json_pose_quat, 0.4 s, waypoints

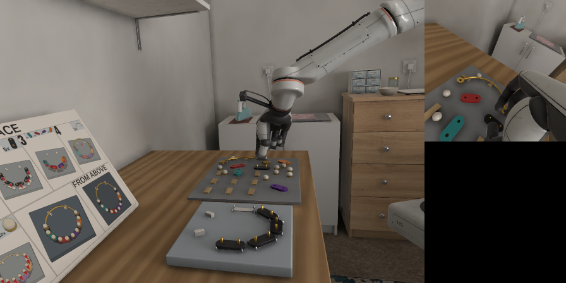R 496 -325 46, 21 -5 -98, -27 -96 -1, 13, tips 25 42 155, 24 92 157, 9 62 105, -14 57 94, -30 56 85. Base. Camera 812 626 334, -17 -96 -22, -98 18 -6
{"arm": {"position": [0.496, -0.325, 0.046], "rotation": [0.010, 0.985, -0.136, 0.110], "gripper": 0.013, "thumb": [0.025, 0.042, 0.155], "index": [0.024, 0.092, 0.157], "middle": [0.009, 0.062, 0.105], "ring": [-0.014, 0.057, 0.094], "little": [-0.030, 0.056, 0.085]}, "base": [0.000, 0.000, 0.000]}

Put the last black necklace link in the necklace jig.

{"arm": {"position": [0.493, -0.337, 0.016], "rotation": [0.012, 0.985, -0.140, 0.103], "index": [0.024, 0.091, 0.157], "ring": [-0.014, 0.057, 0.093]}}
